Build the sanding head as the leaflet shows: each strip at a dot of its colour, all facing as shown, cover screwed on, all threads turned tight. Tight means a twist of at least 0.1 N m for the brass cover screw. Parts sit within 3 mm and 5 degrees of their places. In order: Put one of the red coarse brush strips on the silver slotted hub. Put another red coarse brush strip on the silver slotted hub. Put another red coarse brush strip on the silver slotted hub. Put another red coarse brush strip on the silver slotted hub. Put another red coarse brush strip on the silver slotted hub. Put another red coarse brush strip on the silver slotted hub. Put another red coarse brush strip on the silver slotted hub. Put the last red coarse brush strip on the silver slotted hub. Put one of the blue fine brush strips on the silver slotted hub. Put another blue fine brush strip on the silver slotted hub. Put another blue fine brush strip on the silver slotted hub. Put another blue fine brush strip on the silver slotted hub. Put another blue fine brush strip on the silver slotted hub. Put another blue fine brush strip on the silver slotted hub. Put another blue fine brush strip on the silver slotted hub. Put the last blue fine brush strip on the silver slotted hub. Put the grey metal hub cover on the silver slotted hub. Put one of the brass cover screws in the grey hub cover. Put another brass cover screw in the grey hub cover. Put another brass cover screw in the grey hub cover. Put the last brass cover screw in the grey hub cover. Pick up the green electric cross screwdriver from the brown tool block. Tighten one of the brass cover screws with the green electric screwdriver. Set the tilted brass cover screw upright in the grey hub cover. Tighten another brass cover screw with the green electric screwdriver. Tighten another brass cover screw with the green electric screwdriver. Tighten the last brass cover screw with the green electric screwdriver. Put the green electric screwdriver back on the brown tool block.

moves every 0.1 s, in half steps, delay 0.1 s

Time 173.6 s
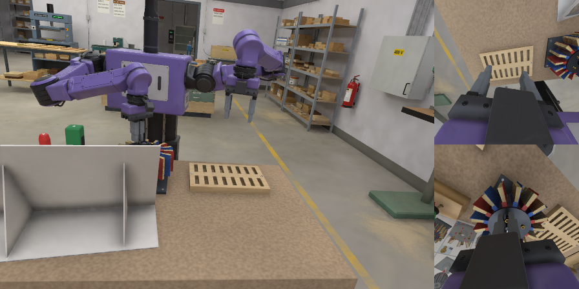C520 R438588484500600500563500578010e358554497 L522554466500600500403500523063e558517540

R498510501500502500500
R498510501
R500508500
R500506500
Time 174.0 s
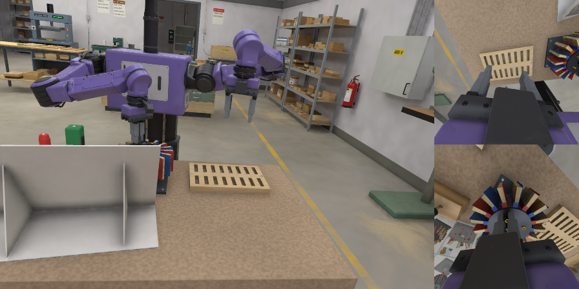C520 R438589484500600500563500577010e358555498 L522554466500600500403500523063e558517540

hold
hold
hold
R500500500500500500510
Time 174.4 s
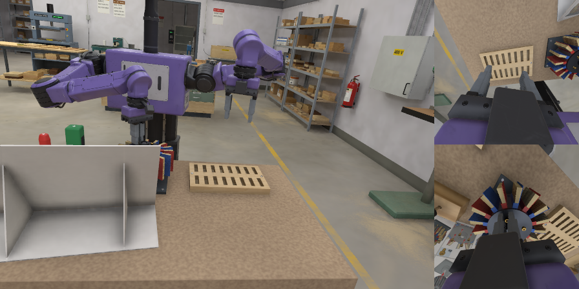C520 R438590484500600500564500577010e358556498 L522554466500600500403500523063e558517540

R500500500500500500508
hold
hold
R500496500
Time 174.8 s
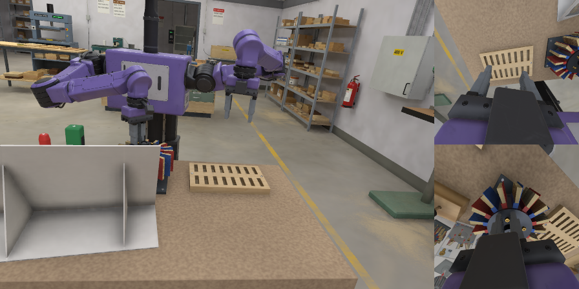C520 R438590484500600500564500577018e358556498 L522554466500600500403500523063e558517540

R500478500e503488497
R500452500e503466492
R500414500e503434488
R497384499500502500500e500406487
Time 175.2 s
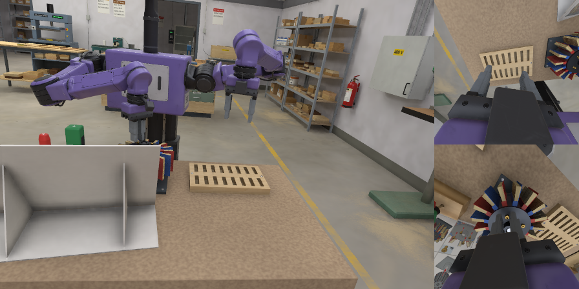C520 R438585484500600500563500577018e358554497 L522554466500600500403500523063e558517540

R494382496500512500500e498400490
R484400490500528500540
R470434477500556500540
R454464462500582500531
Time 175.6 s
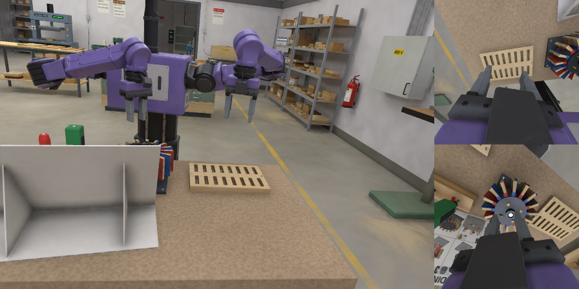C520 R437567483500600500570500571050e358539495 L522554466500600500403500523063e558517540

R440486450500606500500e449454514
R433496445502620499500e448458517
R430498442502628499500e447462520
R429498440500630500500e451458522
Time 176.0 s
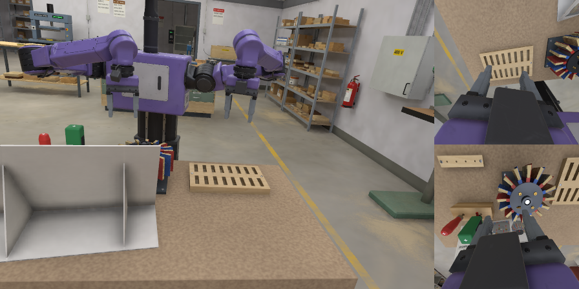C520 R427564475500600500598500518066e350530498 L522554466500600500403500523063e558517540

R430498442500630500500e455460523
R430498442500630500500e462464522
R430498442500630500500e466464522
R430500442500628500500e471466522
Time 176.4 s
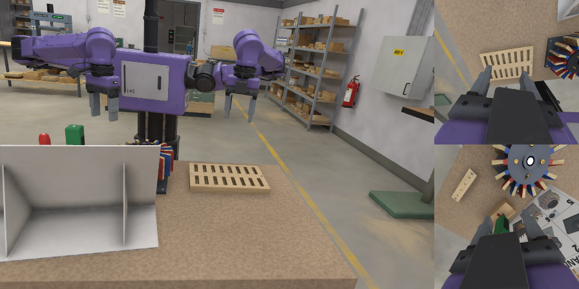C520 R416564465500600500584500446066e342523501 L522554466500600500403500523063e558517540

R436500446500618500500e478468519
R444500453500604500500e483474516
R458498466500578500500e490480511
R472500478500552500500e494488507
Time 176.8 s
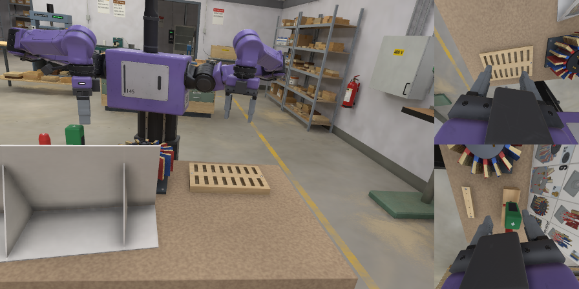C520 R405564456500600500532500405066e337518505 L522554466500600500403500523063e558517540

R485500487500528500500
R493502494
hold
hold
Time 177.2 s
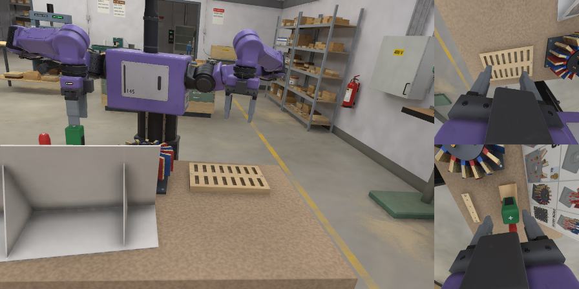C520 R402564454500600500515500401066e337516506 L522554466500600500403500523063e558517540

hold
R490508493498504501500
R483518486499508503500
R480536485501510502500
R486552489
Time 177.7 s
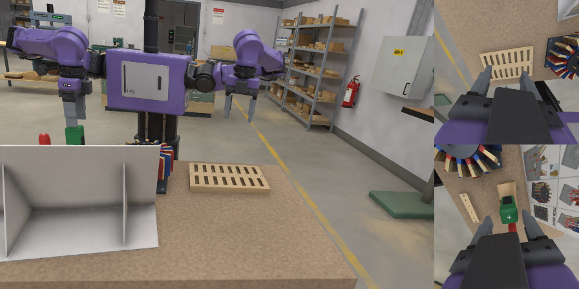C520 R401566452500600500512500401066e336517506 L522554466500600500403500523063e558517540

R493568494500504500500e490538493
R497576499
R500572500
R498564501
